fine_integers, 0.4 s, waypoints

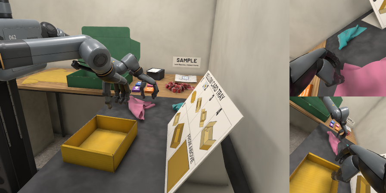R 581 -152 161, 0 1 -100, 30 95 1, 37, tips 16 20 124, 26 74 125, 6 74 124, -15 74 121. L 661 219 53, 0 -1 -100, -97 -23 0, 37, tips 17 -20 123, 26 -74 125, 6 -73 125, -15 -73 121. Base. Camera 803 -809 444, -15 92 -35, 99 16 1
58118,-15164,16073,-4765,-30993,-116,3679,1643,2032,12364,2596,7359,12477,560,7362,12443,-1499,7386,12085,66052,21895,5313,24595,-19414,73,3662,1712,-2009,12349,2595,-7358,12489,560,-7284,12493,-1493,-7319,12088,0,0,0

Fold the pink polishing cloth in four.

58124,-15165,16069,-4764,-30992,-120,3711,1588,2029,12362,2587,7365,12474,560,7356,12447,-1516,7373,12085,67116,22232,1624,25796,-16962,-481,3710,1704,-2014,12429,2608,-7412,12495,560,-7358,12511,-1528,-7321,12085,3,0,0
